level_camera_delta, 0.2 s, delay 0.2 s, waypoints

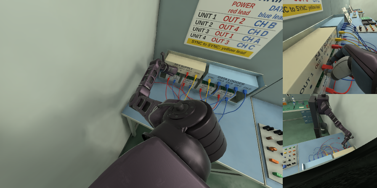R 239 492 566, 34 66 67, 89 1 -46, 1, tips 11 30 104, 13 50 105, 6 38 53, -9 36 47, -18 35 43. Base. Head -45 55. Camera 1526, 0 82 57, 100 0 0

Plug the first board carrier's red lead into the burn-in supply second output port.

R501501511499500500499t507529485i506471483m500500501r501500500l500499502 B500500500 E500500
